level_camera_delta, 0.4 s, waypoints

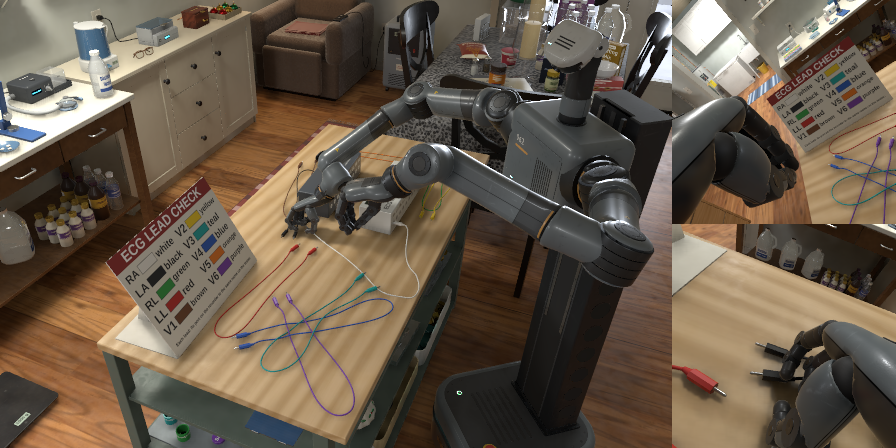R -113 1119 1567, -8 95 -31, -87 8 48, 11, tips 17 27 108, 26 64 108, 6 44 75, -13 40 67. L 36 702 1017, -19 98 6, 94 19 -29, 0, tips 16 -42 122, 24 -52 125, 6 -51 124, -13 -52 121. Base. Camera 1129, 0 57 82, 100 0 0

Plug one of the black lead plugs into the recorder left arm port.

R499501500500499499502t500500500i500505504m500500500r500500500 L497501501500500500500t500500500i500502499m500500499r500500500 B500500500
